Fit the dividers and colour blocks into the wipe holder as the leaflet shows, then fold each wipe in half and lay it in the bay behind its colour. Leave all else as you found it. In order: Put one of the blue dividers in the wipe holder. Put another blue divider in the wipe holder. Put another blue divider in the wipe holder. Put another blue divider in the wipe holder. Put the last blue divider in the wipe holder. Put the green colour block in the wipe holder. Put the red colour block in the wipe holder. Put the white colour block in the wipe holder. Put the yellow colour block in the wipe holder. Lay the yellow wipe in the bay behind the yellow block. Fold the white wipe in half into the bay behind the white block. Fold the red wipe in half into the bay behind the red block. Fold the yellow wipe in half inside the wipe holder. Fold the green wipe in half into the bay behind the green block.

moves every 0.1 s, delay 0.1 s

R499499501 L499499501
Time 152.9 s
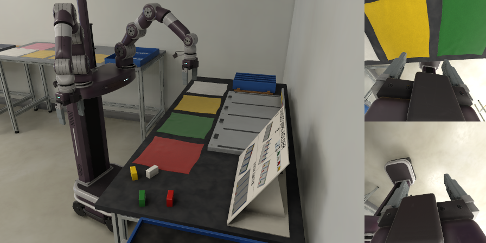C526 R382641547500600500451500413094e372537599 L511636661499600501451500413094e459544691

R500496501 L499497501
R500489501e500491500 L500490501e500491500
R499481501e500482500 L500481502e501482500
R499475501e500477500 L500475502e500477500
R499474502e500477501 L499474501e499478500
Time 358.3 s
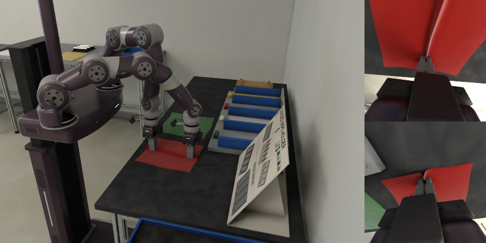C526 R512678533500600500469500405007e466572516 L468678547500600500469500405003e470551546

L499502501
hold
hold
L499501500
hold
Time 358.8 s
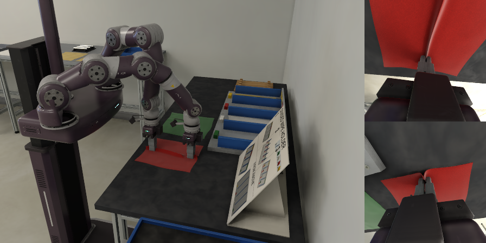C526 R512678533500600500469500405007e466572516 L468678548500600500469500405003e470551546

hold
L499502500
hold
hold
hold
L499501501
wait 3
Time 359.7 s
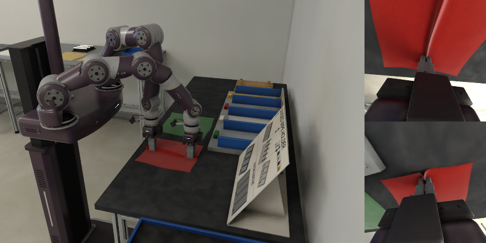C526 R512678533500600500469500405007e466572516 L468678548500600500469500405003e470551546

hold
R498501499 L498500500
R498499499 L498498500
R499497499 L499496501
R499495500500500500495 L499494500
R499492500 L498492500
R499491500 L498492500
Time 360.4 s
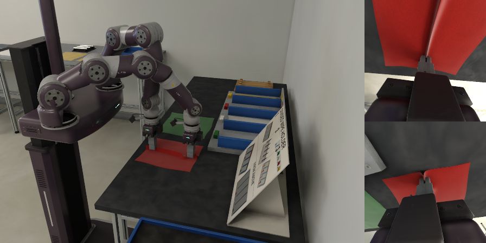C526 R512677533500600500469500405002e465571516 L468677548500600500469500405003e469550547

R499491499 L499491500
R499491499 L499491500
R499490500 L499491500
R499491500 L499492500
R499495500 L499494500
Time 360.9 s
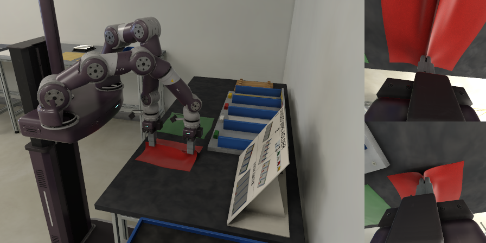C526 R512672532500600500469500405002e465567516 L468672548500600500469500405003e467545548

hold
hold
hold
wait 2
Le493500503
hold
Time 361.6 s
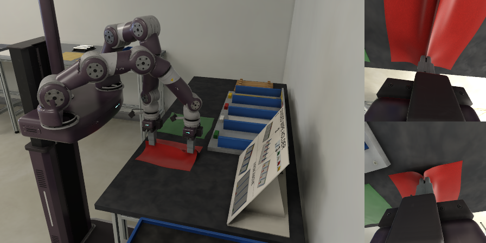C526 R512671532500600500469500405002e464566516 L468671548500600500469500405003e466544549

hold
hold
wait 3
L499499499
hold
hold
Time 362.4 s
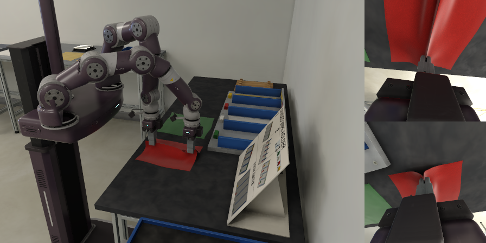C526 R512671532500600500469500405002e464566516 L468671548500600500469500405003e465544549

hold
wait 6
R499493500 L499494499
R500487500501500499500 L499488499501500499500
R500480499 L500481499e491483503
R500475499502500499500 L500477499502500499500e484480508
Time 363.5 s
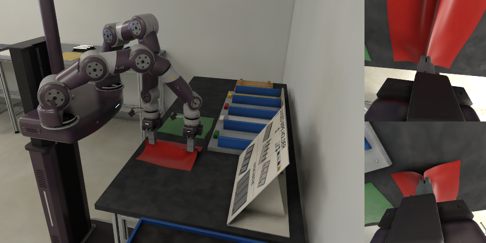C526 R512669533501600501469501405002e464564515 L468669547500600500469500405003e464542549

R500472500 L499474499503500499500
R500474499502500500500 L499470499
R501476499502500500500 L500470500503500499500
R501479500502499500500e495487496 L500477502503500499500e488481506
R502478503503499499500e493490496 L502479502504499499500e481485513
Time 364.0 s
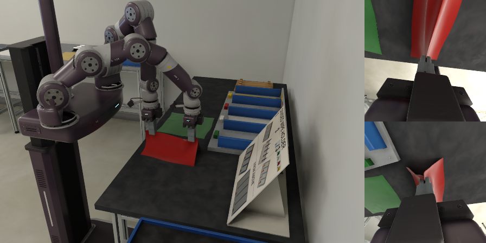C526 R513656532502600504469504405002e461554513 L469656547502600504469505405003e461529550

R503477505504500499500 L501472505504499499500e475481518
R507474508505499498500 L502465506506499500500
R509477511507499498500 L505472509507499500500
R513479512508499497500 L511478511508498498500
R515480513508498497500 L514480512509498497500
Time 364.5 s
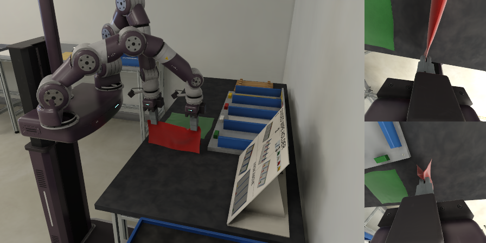C526 R516644536504599512470513405002e458549511 L472644550505599512470513405003e451521556

R515482514508498497500 L514481513509499497500
R515484516509499497500 L514484514509498497500
R516486517509499497500 L515487515509498497500
R517489516509499497500 L517489515509498497500
R518491515509499497500 L517491514509499497500
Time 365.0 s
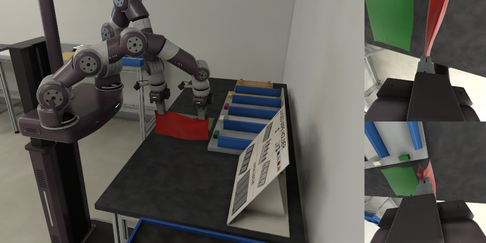C526 R525635544508596527474528408002e460550511 L480636557508596527474528408003e449519560

R516493515508499497500 L516493512509499497500
R513494512507499498500 L513494511507499498500
R509495509505499498500 L509495508505499498500
R505496506503499498500 L505496505504499498500
L501498502
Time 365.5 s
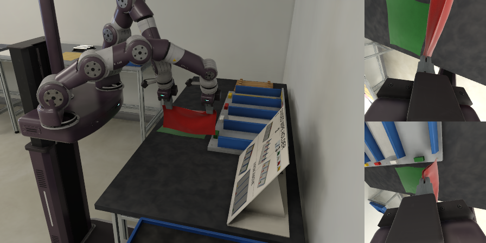C526 R533631551510591539477541412002e464556511 L487632563510591539477540411003e451520560

hold
R499499499
hold
hold
hold
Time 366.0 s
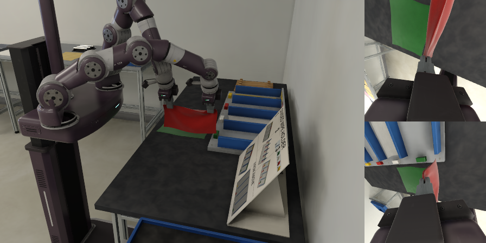C526 R533631552511591540478542412002e464557511 L488632564511591541478542412003e452520560

hold
hold
hold
hold
hold
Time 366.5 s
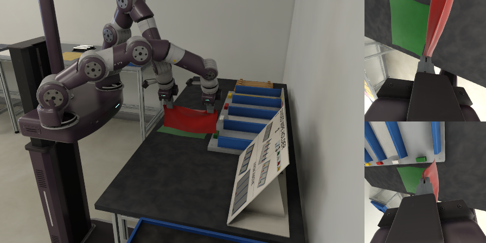C526 R533631552511591540478542412002e464557511 L488632564511591541478542412003e452520560

hold
hold
hold
hold
hold
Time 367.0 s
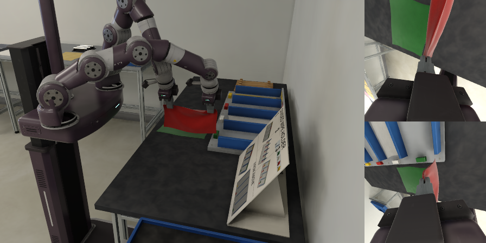C526 R533631552511591540478542412002e464557511 L488632564511591541478542412003e452520560

R500493499501501500500e502496499 L498493500e500501500
R499489498 L498488500500501501500e493495505
L498491500
hold
hold
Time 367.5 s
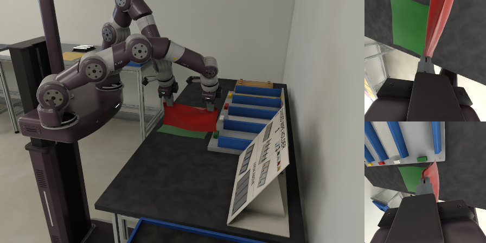C526 R533629551511591541477542412002e464555510 L488629564510591541477542412003e449518561

L499499500
hold
hold
R498498500 L498499500
hold
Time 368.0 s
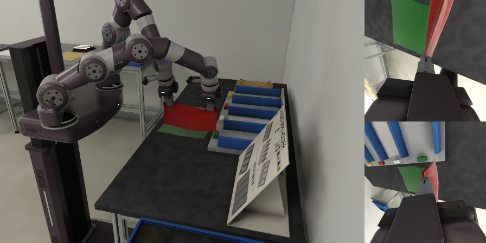C526 R533629551511591541477542412002e464555510 L488629564510591541477542412003e449518561

hold
hold
hold
B502503500
B505509500
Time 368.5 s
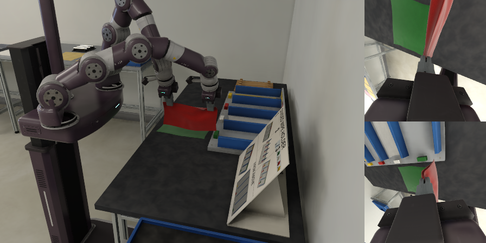C526 R533628551511591541477542412002e463555510 L488629564510591541477542412003e449518561

B509516500
B513523500
R501501503500500500500 B516530500
R501500502 B520536500
B523541501
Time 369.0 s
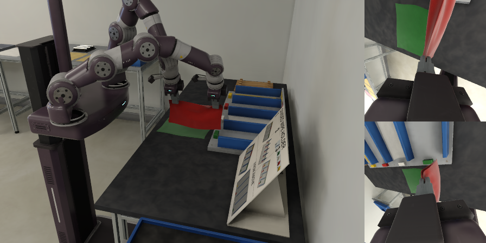C526 R541628559511590541477543413002e471555518 L495629572510591541477542412003e457519569

B526547501
B528552500
B531555500
B532558500
B534561501
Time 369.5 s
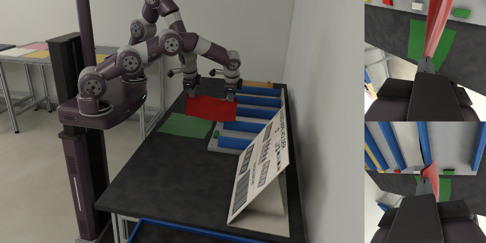C526 R561628581511590541477543413002e492555540 L515629594510591541477542412003e477519591

B534562501
B535563500
B535563500
B535562501
B534560501
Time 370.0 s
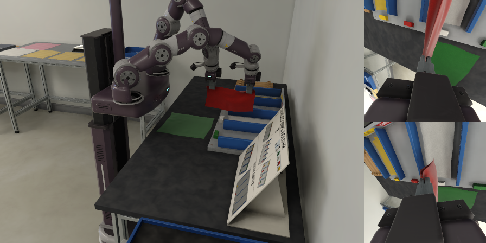C526 R587629609511590541477543412002e518555567 L542629622510591541477542412003e503518618

B532558500
B530555500
B528551500
B526546500
B522541500
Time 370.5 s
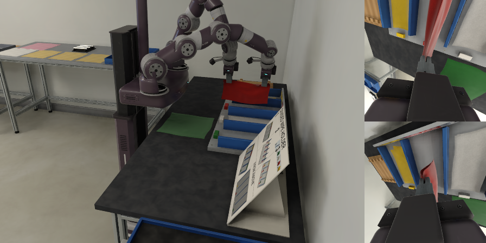C526 R611629635511591541477542412002e541555593 L566629647510591541477542412003e527518644

B519535501
B516529501
B512522500
B508515500
B505508500
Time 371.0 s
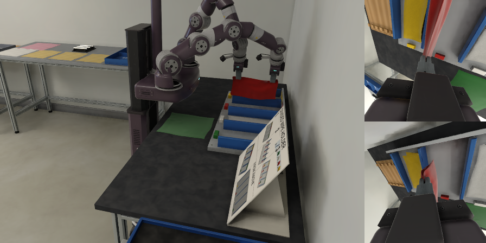C526 R625629650510591541477542412002e555554608 L579629662510591541477542412003e541518659

hold
hold
hold
hold
hold
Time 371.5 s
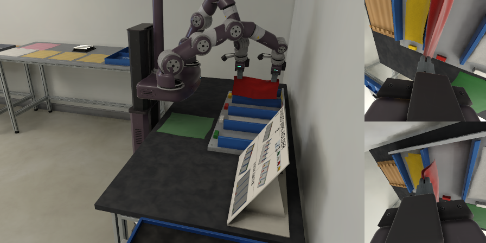C526 R626628651511590541477543412002e557555609 L581629663510591541477542412003e543518660

hold
hold
hold
hold
hold
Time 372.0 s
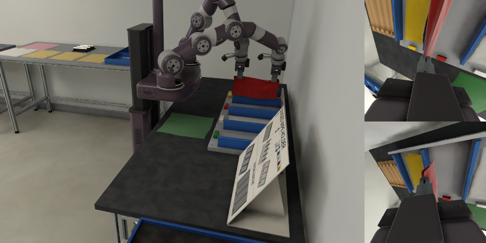C526 R627629651511590541477543412002e557555609 L581629664510591541477542412003e543518660

hold
hold
hold
hold
hold
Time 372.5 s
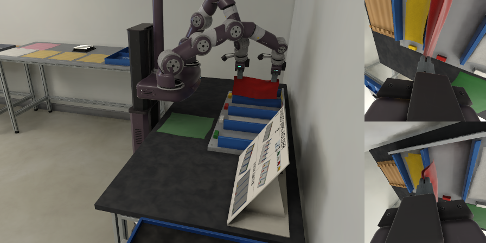C526 R627629651511590541477543412002e557555609 L581629664510591541477542412003e543518660

hold
hold
hold
hold
hold
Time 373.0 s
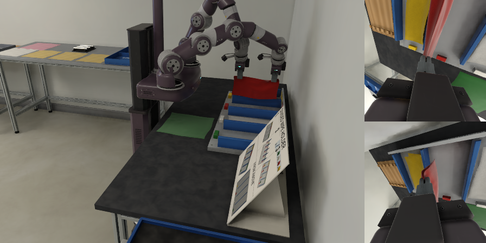C526 R627629651511590541477543412002e557555609 L581629664510591541477542412003e543518660

hold
hold
R499503501 L500503501
R500507502501500500500 L500508501501500500500
R502512502502500499500 L501513502503500499500
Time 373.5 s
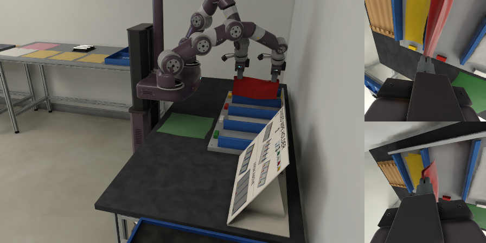C526 R627629651511590541477543412002e557555609 L581629664510591541477542412003e543519660

R503515503503500499500 L502515503503500498500
R502517504503500499500 L502516504502500499500
R502517505503500499500 L502517505502500499500
R503516507 L502517507502500499500
R502516508502500499500 L502516508502500499500
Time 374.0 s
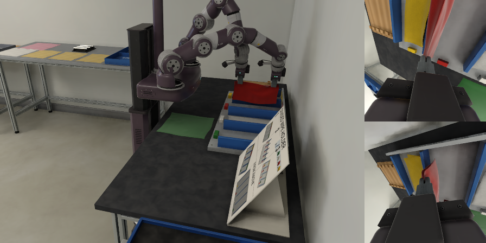C526 R628637653511589545478546414002e560561610 L583638666511589545478546414003e550524656

R502516506 L502516507
R501516503 L501517503
R499515496499501500500 L499515496499500500500
R497514490497500500500 L497514490497500500500
R495513486497500500500 L495513486497500500500
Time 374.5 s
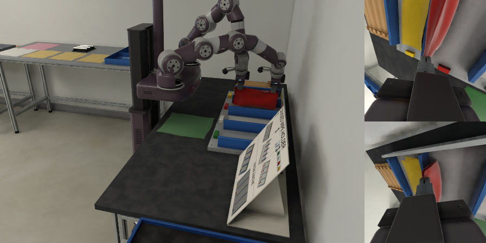C526 R629647656511588546478547415002e562568611 L584647668511588546478547415003e557531653

R494512485497500500500 L495512485497500501500
R494511484497500501500 L495511484496500501500
R495511485496500501500 L495512485496500501500
R495512485496500501500 L495512485496501501500
R495513485497500501500 L495513486496500501500
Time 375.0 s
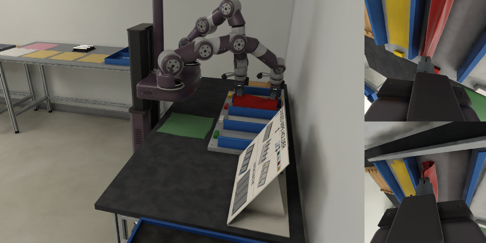C526 R627654648510591541478542412002e562569609 L582654660510591541478542412003e559535648

R495513486497500501500 L495513486496500501500
R495514487496500501500 L495514487496500501500
R496514488496500501500 L495514487496500501500
R496514488496500500500 L495515488496500501500
R496514488496500500500 L496515488496500501500
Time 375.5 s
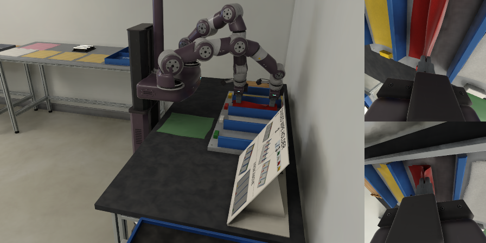C526 R626662640508593535477536410002e563572607 L580662653508593535477536410003e561541643

R495514488496500501500 L496515488496500501500
R496513489496500501500 L496513489496500501500
R496512490497500501500 L496511491496500500500
R497509493498500500500 L497508493497500500500
R497506495498500500500 L497506495
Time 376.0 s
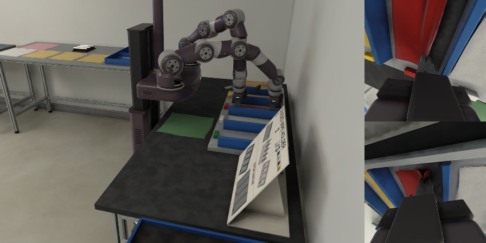C526 R624669634507596529476529407002e564575606 L579670647507596528477529407003e563547639

hold
R499500499 L499501499
hold
hold
hold
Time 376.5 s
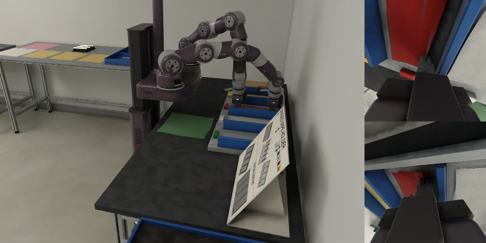C526 R624671633506596527476528407002e564576606 L578672645507596527476528407003e563548638

hold
L499499501
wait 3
R500496502 L499497503
R501493505501500499500 L500493505
R501489508502500499500 L501489508502500500500
R501486510502500499500 L502487510503500499500
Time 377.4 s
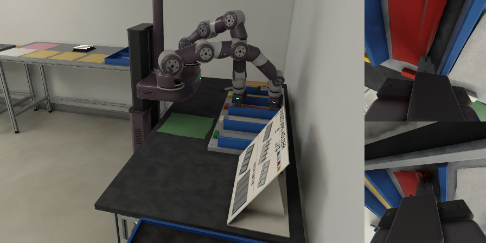C526 R624670634507596528476529407002e564576606 L579670647507596527476528407003e563547639

R502485510503500499500 L502485511503500499500
R502485510503500499500 L501485511503500499500
R502484511503500499500 L502485511503500499500
R502484511503500499500 L502485511503500499500
R503485511503501499500 L502485510503500499500
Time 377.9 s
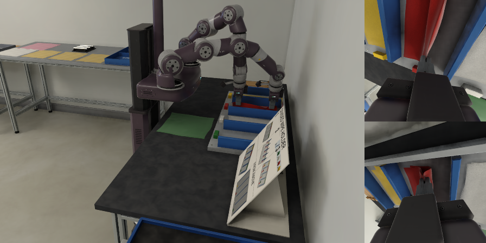C526 R625663640508594532477533409002e563572607 L580663652508594532477533409003e561541643

R503485511503501499500 L501486511503500500500
R502485511502500499500 L502486511503500500500
R502486511502500499500 L502486512503500499500
R502487511 L502487513
R502487512502500500500 L502487513502500499500
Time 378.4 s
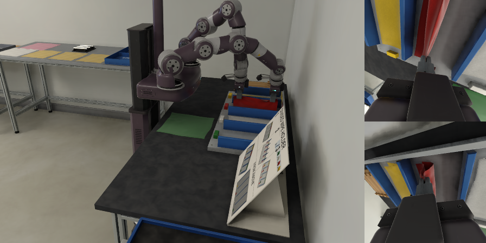C526 R627655646510593536477538410002e562569609 L582656658509593536476537410003e559535648

R502487513 L502487512
R502487512502500499500 L502487512502500500500
R502487512502500499500 L502487513502500500500
R503487512502500499500 L502487513502500499500
R502488513 L502489513502500499500
